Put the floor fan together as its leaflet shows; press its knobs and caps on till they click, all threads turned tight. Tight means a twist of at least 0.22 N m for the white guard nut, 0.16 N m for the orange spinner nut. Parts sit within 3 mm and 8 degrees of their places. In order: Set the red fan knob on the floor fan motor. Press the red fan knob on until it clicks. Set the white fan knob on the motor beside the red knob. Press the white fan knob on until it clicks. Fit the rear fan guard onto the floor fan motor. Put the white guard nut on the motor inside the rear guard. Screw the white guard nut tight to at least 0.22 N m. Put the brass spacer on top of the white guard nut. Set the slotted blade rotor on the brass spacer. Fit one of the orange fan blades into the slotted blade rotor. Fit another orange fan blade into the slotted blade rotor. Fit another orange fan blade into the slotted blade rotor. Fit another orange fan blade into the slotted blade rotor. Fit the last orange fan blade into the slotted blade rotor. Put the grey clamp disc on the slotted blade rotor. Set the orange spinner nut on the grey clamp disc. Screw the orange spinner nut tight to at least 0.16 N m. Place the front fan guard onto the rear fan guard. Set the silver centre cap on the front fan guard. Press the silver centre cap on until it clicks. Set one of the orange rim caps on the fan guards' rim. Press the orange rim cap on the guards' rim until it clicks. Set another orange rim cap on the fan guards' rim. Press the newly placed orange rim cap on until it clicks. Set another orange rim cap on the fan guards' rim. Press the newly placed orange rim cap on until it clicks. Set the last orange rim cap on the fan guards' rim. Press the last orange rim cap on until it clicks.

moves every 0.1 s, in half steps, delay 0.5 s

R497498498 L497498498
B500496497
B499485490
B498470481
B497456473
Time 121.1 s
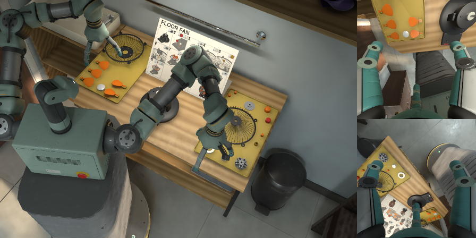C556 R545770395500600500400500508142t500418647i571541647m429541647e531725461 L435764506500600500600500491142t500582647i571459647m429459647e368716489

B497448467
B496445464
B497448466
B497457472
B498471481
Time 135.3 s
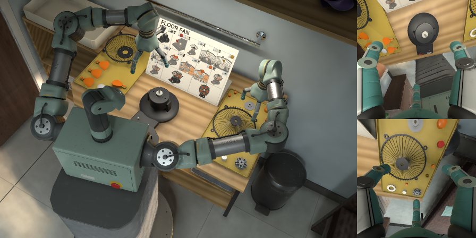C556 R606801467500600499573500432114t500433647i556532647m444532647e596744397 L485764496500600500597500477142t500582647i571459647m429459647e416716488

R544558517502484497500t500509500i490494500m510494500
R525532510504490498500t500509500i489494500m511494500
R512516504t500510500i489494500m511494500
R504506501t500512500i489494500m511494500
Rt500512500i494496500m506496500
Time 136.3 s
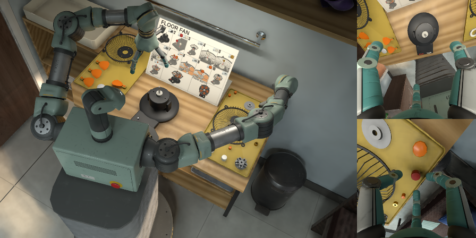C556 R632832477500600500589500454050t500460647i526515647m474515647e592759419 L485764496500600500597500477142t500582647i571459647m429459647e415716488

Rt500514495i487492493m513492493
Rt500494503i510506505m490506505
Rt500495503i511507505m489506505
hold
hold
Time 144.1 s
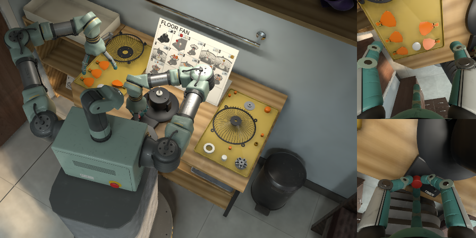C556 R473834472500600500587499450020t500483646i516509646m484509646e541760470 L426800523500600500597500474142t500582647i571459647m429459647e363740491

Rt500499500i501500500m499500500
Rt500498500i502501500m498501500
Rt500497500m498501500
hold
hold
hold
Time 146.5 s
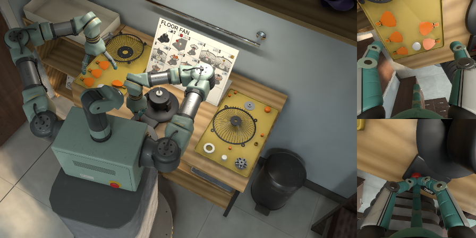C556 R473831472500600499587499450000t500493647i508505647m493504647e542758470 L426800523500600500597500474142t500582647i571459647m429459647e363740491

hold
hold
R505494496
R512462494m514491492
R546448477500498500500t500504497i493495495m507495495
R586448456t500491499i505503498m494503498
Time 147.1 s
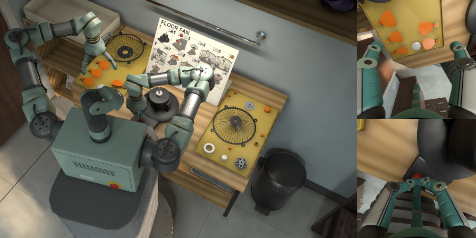C556 R473832472500600501587500450000t500495646i506504646m495504646e541759470 L426800522500600500597500474142t500582647i571459647m429459647e363740491

R621472435500496500500t500483500i514508500m486508500
R635490430500496500500t500484501i514509501m485508501
R639500431500496500500t500489501
R639504435500496500500i505503501
R640504446498496499500
R642504458498494499500
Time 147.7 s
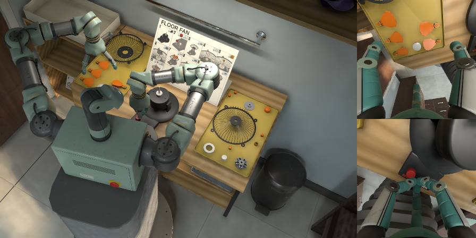C556 R479826470500600500587500451000t500492646i507504646m494504646e548753466 L426800523500600500597500474142t500582647i571459647m429459647e363740491

R648502459
R650502451500496500500
R649504435501496498500
R642504423
R631504412500494497500
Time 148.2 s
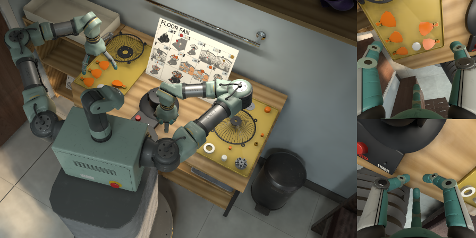C556 R510825456499600500588501453032t500475647i521512647m479512647e577752443 L426800523500600500597500474142t500582647i571459647m429459647e363740490

R621504408
R617508414498494499500
R615512428
R594520449
R566524467500498497500
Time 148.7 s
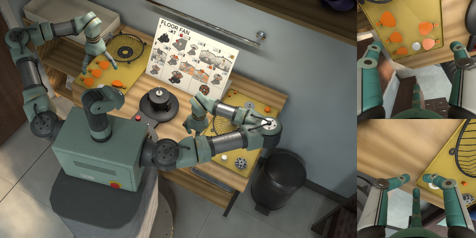C556 R542826444499600500590501456033t500475647i521512647m479512647e597754401 L426800522500600500597500474142t500582647i571459647m429459647e363740491

R536520481
R520512490
Re498508496
R502500497
R498498499
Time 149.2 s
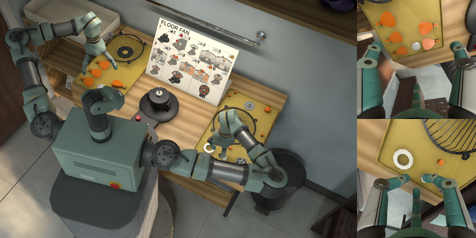C556 R568829427499600500591501459033t500475647i521512647m479512647e596765362 L426799522500600500597500474142t500582647i571459647m429459647e363740491

hold
hold
hold
hold
hold
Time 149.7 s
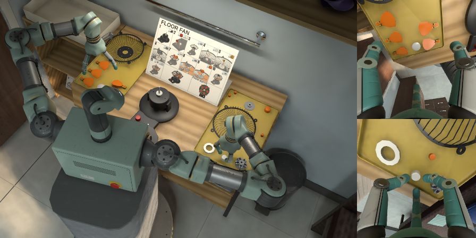C556 R574832425500600500592500460033t500475647i521512647m479512647e594768358 L426800522500600500597500474142t500582647i571459647m429459647e363740491

R494496501
hold
hold
hold
hold
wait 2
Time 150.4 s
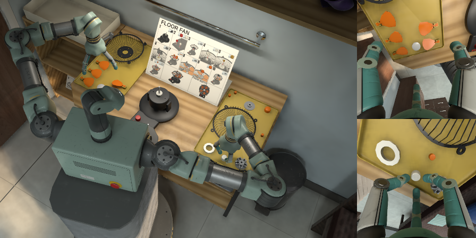C556 R573832425500600500592500460033t500475647i521512647m479512647e594768358 L426800522500600500597500474142t500582647i571459647m429459647e363740491

hold
R497514498
R498528496
R498536496
R498530496
R498520499
R498512499
hold
Rt500505500i496497500m504498500
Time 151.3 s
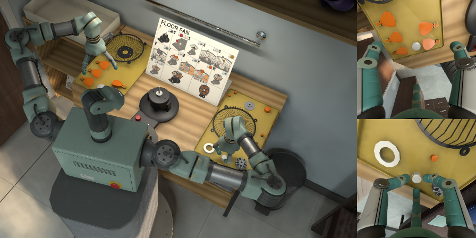C556 R573836425500600500592500460033t500475647i521512647m479512647e595767359 L426800522500600500597500474142t500582647i571459647m429459647e363740491

R498498499m505497500
R498498499500502500500t500506500i495497500m505497500
Rt500506500i495497500m505497500
Rt500501499i498499499m502499499
Rt500505497i493496496m507496496
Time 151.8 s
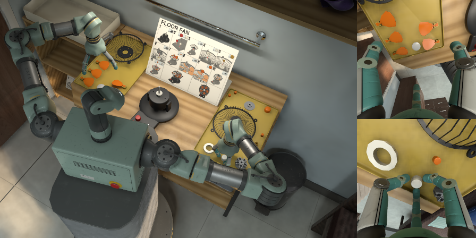C556 R573840425500600500592500460032t500475647i521512647m479512647e595767359 L426800522500600500597500474142t500582647i571459647m429459647e363740491

Rt500509495i488493493m512493493
Rt500511495i486492492m515492492
R496492499
R478470506m513493493
R455448517
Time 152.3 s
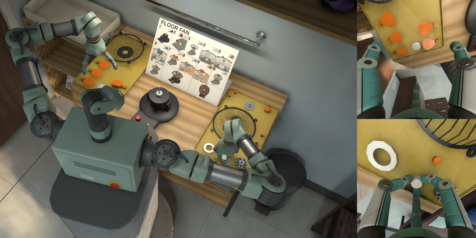C556 R573840425500600500591500459023t500481647i517510647m483510647e595767359 L426800522500600500597500474142t500582647i571459647m429459647e363740491

R420442536
R390452553500498500500
R376470575
R373480590
R367488594
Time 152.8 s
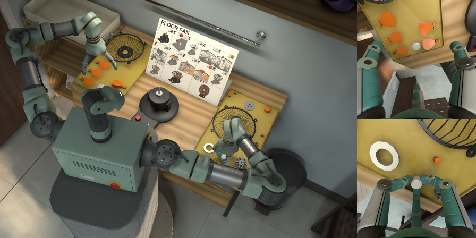C556 R572838426500600500591500459020t500481646i516509646m484509646e595767360 L426800522500600500597500474142t500582647i571459647m429459647e363740491

R356490586499498502500
R345490570
R337488557502498501500
R337488537i488493494m512492494e394498687
R339488524502498501500
